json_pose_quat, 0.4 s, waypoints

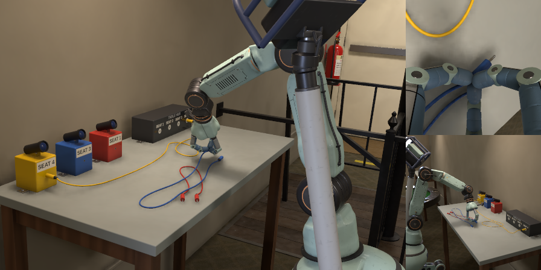R 416 -170 854, 5 -50 -86, -82 -51 25, 2, tips 0 -10 133, 6 4 130, -9 6 133. Base. Camera -238 1186 1336, 43 -86 -27, -88 -46 5
{"arm": {"position": [0.416, -0.170, 0.854], "rotation": [0.219, 0.857, -0.444, 0.142], "gripper": 0.002, "thumb": [0.000, -0.010, 0.133], "index": [0.006, 0.004, 0.130], "middle": [-0.009, 0.006, 0.133]}, "base": [0.000, 0.000, 0.000]}

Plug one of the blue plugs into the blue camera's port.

{"arm": {"position": [0.444, -0.107, 0.901], "rotation": [0.225, 0.903, -0.328, 0.163], "gripper": 0.000, "thumb": [0.000, -0.007, 0.131], "index": [0.007, 0.004, 0.130], "middle": [-0.004, 0.003, 0.130]}, "base": [0.000, 0.000, 0.001]}
